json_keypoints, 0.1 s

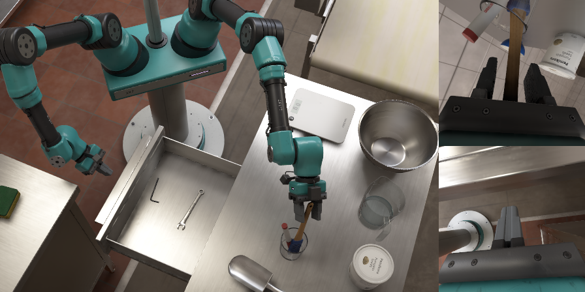R 491 -320 114, 46 53 -71, 75 -66 0, 0. L 938 212 346, 78 -23 -58, 7 96 -28, 42. Camera 1382 -202 1774, -46 15 -88, 32 95 0
{"right": {"points": [435.5, -384.4, 198.7, 483.6, -313.7, 113.9, 498.7, -326.8, 113.9]}, "left": {"points": [844.7, 238.8, 416.1, 940.6, 241.4, 337.6, 936.0, 181.7, 354.7]}}

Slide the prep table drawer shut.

{"right": {"points": [445.0, -373.3, 198.6, 493.2, -302.5, 113.9, 508.2, -315.7, 113.9]}, "left": {"points": [831.4, 242.8, 423.9, 927.3, 245.3, 345.3, 922.7, 185.6, 362.5]}}
